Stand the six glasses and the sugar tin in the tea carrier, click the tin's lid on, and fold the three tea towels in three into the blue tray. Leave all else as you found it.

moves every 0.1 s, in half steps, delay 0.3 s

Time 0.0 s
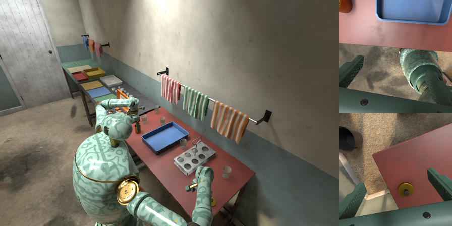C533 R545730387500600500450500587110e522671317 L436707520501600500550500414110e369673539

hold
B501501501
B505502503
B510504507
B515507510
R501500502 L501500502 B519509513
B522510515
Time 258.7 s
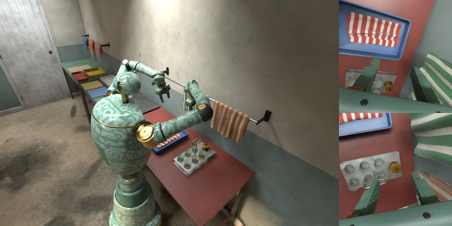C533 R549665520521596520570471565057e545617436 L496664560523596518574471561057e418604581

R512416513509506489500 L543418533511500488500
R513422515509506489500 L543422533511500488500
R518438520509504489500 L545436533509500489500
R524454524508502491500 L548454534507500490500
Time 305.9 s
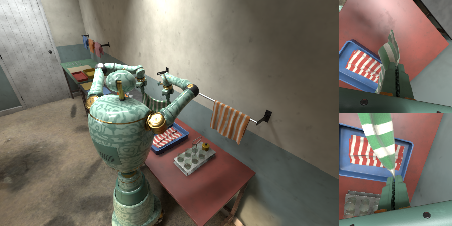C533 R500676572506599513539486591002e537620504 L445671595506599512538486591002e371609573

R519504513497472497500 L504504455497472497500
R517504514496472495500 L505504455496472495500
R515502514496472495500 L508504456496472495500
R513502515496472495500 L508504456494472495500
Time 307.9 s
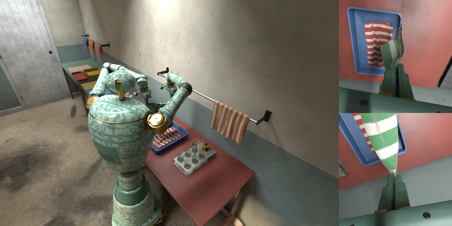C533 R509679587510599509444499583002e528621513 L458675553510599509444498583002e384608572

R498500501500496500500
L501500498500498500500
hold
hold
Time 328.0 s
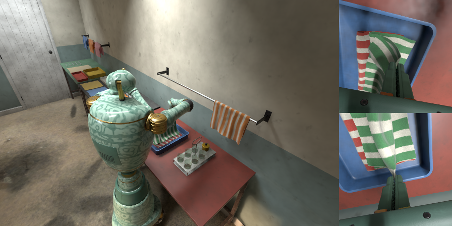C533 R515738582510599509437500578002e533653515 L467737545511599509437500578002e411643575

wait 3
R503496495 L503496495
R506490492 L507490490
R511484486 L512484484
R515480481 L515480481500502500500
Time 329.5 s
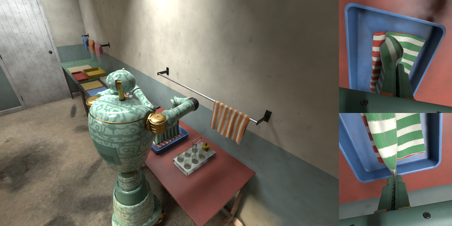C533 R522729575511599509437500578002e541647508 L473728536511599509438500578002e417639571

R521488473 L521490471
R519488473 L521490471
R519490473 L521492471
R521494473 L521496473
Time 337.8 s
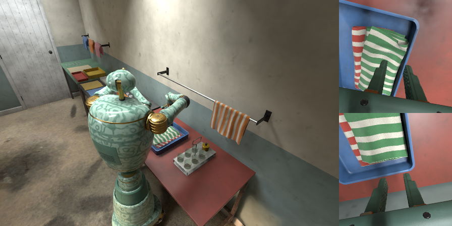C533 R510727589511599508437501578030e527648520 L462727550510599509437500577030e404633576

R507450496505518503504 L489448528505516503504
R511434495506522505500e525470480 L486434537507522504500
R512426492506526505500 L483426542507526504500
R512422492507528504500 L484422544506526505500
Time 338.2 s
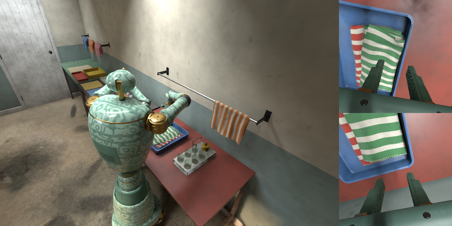C533 R511722589511599510442498582045e528646519 L461722553510599510442498582045e402630577

R510420493507526504500 L486422546506526507500
R508420493507526504500 L489422547508526506500
R508420491507526504500 L489422547508528506500
R505422490506526505500 L489422547507528504500
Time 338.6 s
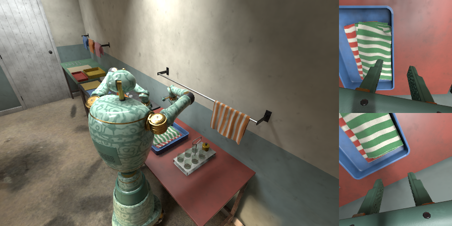C533 R514706587510599513459492591045e534638514 L458706563510599513458492591045e393619576

R504422493506526507500 L491422548507526504500
R502422491506528507500 L494422550507526504500
R504422491507528504500 L495422547508526506500
R502422491507526504500 L497422547508526506500
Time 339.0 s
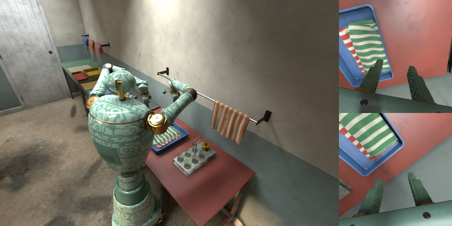C533 R515690586509598516478486596045e536629509 L456689573510598516478486596045e385610573

R497422490507526504500 L498422549508528506500
R497422490506526505500 L498422551507528504500
R497422490506526505500 L500422550507526504500
R495420491507526504500 L502422549507526504500
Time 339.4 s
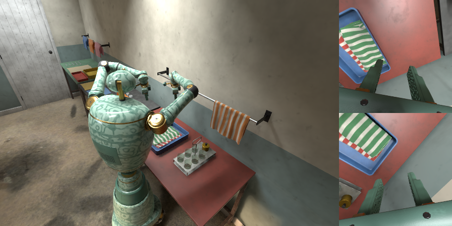C533 R515673584509598520498480598045e537621505 L455673583509598520497480598045e379603569

R493420492507526504500 L503422547508528506500
R491422492507526504500 L505422546508528506500
R490424493507526504500 L505424546508526506500
R491430492505524503500 L504430543507522504500
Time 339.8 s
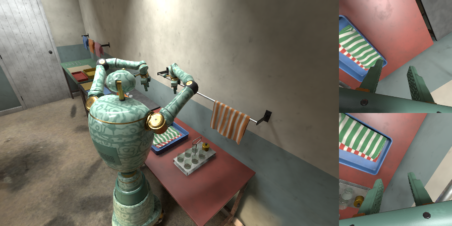C533 R515656582510597524517475595045e536613502 L455656594511597523517476595045e378599566

R491440492505520503500 L504440536507520502500
R494458495503514503500 L503458526505514503500
R497474497502510501500 L502474514504510501500
R499488498 L502486506
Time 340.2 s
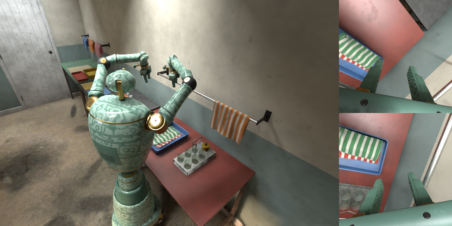C533 R513641580512596526535472589045e532606500 L456641603512596525535472589045e382596563

L501494502
hold
hold
B499498499
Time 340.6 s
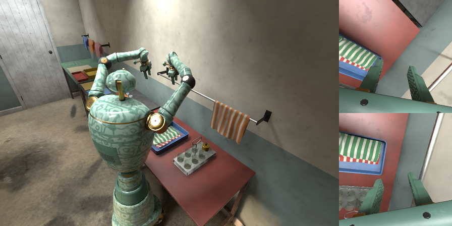C533 R512636580512596527541470586045e529603499 L457636606513595527541470586045e384595562

B497492494
B493483488
L507498494501500502500 B489475481
R506498492 B486468475
B483463471
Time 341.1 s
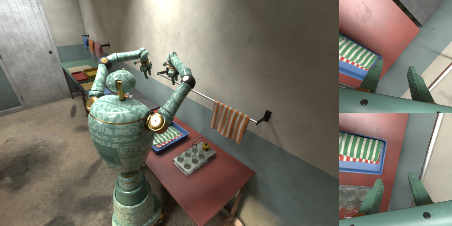C533 R513636579513596527541471586045e531603497 L458636605514595526541470586045e386595561

L499498496 B482459469
B481458467
L499498498 B481459468
B482461470
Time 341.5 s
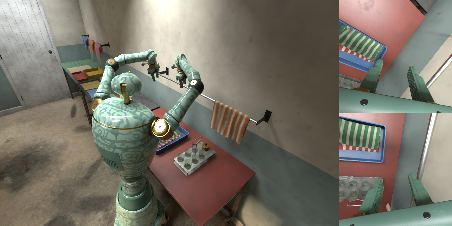C533 R530636561514596526547471583045e541603479 L477636591515596526547471583045e402595553

B485465473
B488472478
B492480485
B495489492
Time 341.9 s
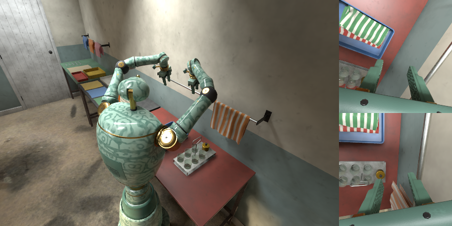C533 R551636536517596525555470578045e554603454 L501636571517596524555470578045e422595540

B498493495
B499487490
B498476482
B497468477
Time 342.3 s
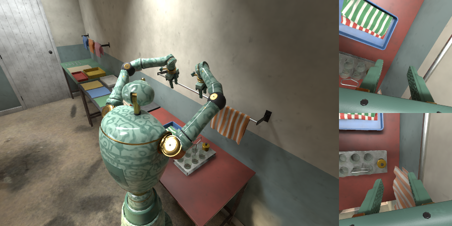C533 R560636523518595524559470575045e559603440 L512636560518596524559470575045e432595533

B497468477
B498476483
B499489492
hold
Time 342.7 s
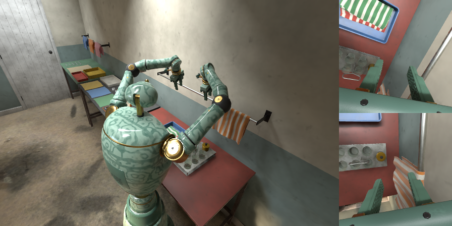C533 R570636512519596522562471573045e566603429 L524636551519596522562470573045e443595527

B500499499
B500498498
B500497497
B500496497
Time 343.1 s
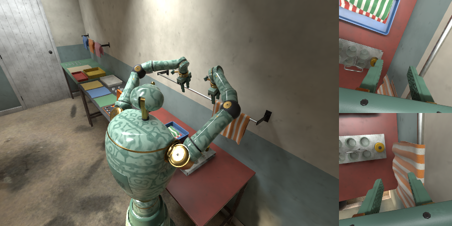C533 R577636504520596522564470571045e571603421 L532636545520596522564470571045e450595523

B500495497
B500494496
B500493495
B499493495
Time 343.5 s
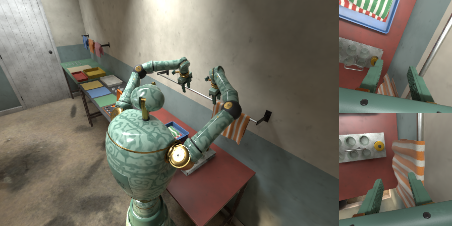C533 R580636501520596522565470570045e571603419 L535636543520596522565470570045e452595522

B499492494
B499491493
B499491493
B499491493
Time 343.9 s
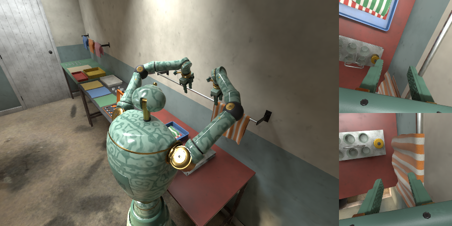C533 R582636498520596522566470569045e573603416 L538636540520596521566470569045e455595520

B500490493
B500489492
B499489492
B499489492
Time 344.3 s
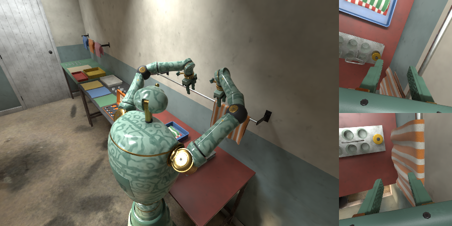C533 R586636493521596521567470568045e576603411 L543636536521596521567470568045e460595518

B499489492
B499489492
B499489492
B499489492
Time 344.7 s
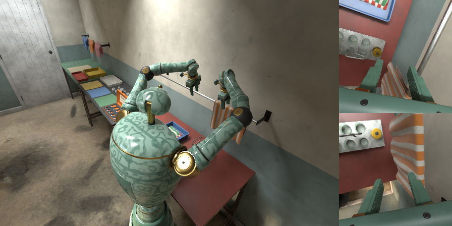C533 R591636487521596521569470567045e579603405 L549636530521596521569470566045e465595514

B499489492
B500490493
B500491493
B499491493
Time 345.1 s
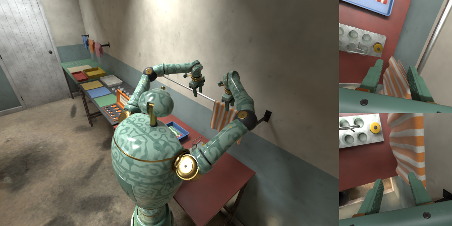C533 R596636480521596520570470565045e581603399 L554636525522596520570470565045e471595511

B499491494
B499492494
B499492495
B500493495
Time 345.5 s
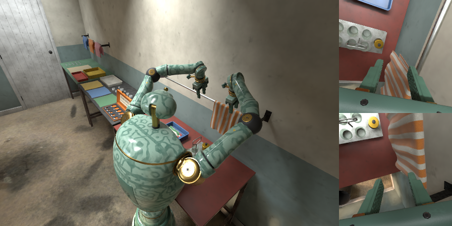C533 R600636475522596520572470563045e584603393 L559636520522596520572470563045e475595508

B500494496
B500495496
B500496497
B500497498
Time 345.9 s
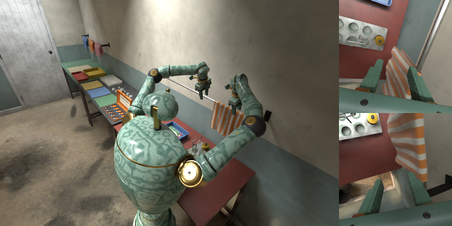C533 R603636470522596520572470562045e586603389 L563636516523596519573470562045e479595505

hold
B500499499
hold
hold
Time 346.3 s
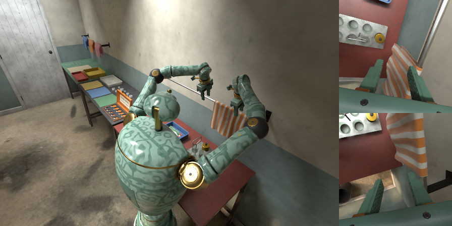C533 R605636467522596519573470562045e587603387 L565636514523596519573470562045e481595504

hold
hold
hold
hold
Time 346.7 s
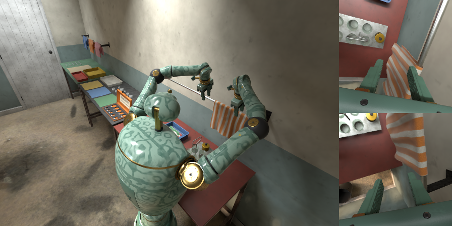C533 R605636467522596519573470561045e587603386 L566636514523596519573470561045e481595503

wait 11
R507500502 L507500502
R516504504 L518504505
R530508510500502500500 L537508512500502500500
R544510514 L551510516
R551512516500502500500 L558512520500502500500
R553514516500502500500 L560514520
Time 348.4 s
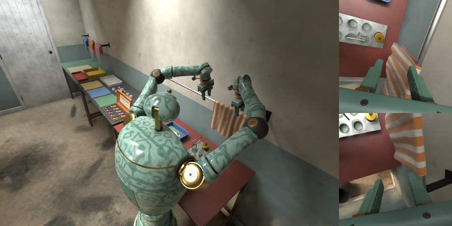C533 R606636467522596519573470561045e587603387 L567636514523596519573470561045e483596503

R546516516499502498500 L556516519502502499500
R539520513499502498500 L546518516
R526522511 L531522512
R517526508 L517526509
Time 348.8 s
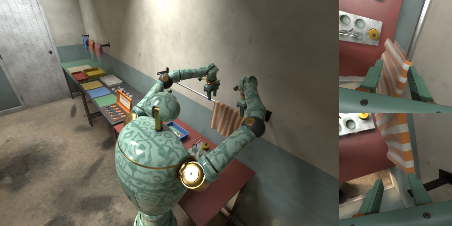C533 R617639471522596519574471560045e587607393 L579639518522596518574471561045e497602498

R508526506 L510526507
R506526505 L508526506
R506526505 L506526505500502500500
R505526503 L506526505
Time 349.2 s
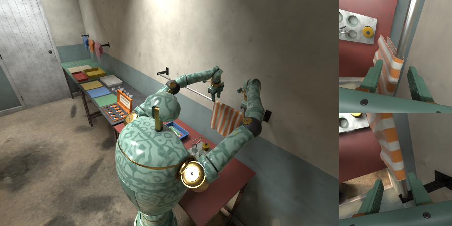C533 R623644473523596518575471560045e587610397 L586644521523596518575471560045e506610494

R505524503 L505524503
R505524503 L505524503
R506524505 L506524505
R506524505 L506526505
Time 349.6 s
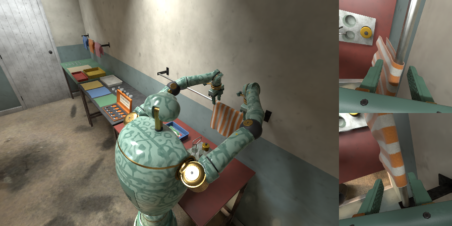C533 R625650475523596518575471560045e589613397 L588650522523596518575471559045e507612496

R506524505 L506526505
R505526503 L503524503
R503524503 L503522503
R503520503 L505520503
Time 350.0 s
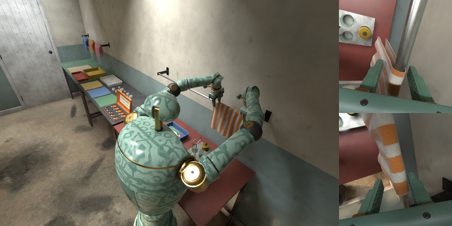C533 R626655476523596518575471560045e590616398 L589655523523596518575471559045e507615497

R503516503 L502516501
R502510501 L502510501
hold
hold
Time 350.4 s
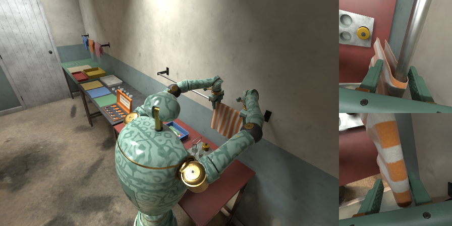C533 R627661476523596518575471560045e591619398 L591661524523596518575471559045e508618498

hold
hold
hold
R500502500500500500490 L498500501500500500490
